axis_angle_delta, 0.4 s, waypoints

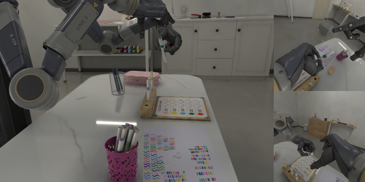R 492 29 349, 16 62 -77, 89 24 39, 68, tips 15 -10 123, 16 102 125, 6 44 80, -10 40 66, -21 39 60. L 508 87 258, -39 -70 -60, -91 39 13, 1, tips 18 -34 106, 19 -55 109, 7 -45 64, -10 -43 57, -22 -42 52. Base. Camera 550 -766 404, -16 93 -33, 99 15 -3

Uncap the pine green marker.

right position: 0.0 0.0 0.0; gripper: 6.9; thumb: 0.0 0.2 0.0; index: -0.1 0.1 -0.1; middle: 0.0 0.0 -0.6; ring: 0.0 0.0 -0.1; little: 0.0 0.0 0.0
left position: 0.0 0.0 0.0; gripper: 0.0; thumb: 0.0 -0.4 -0.2; index: 0.1 0.6 -0.3; middle: 0.0 0.1 0.0; ring: 0.0 0.0 0.0; little: 0.1 0.0 -0.1
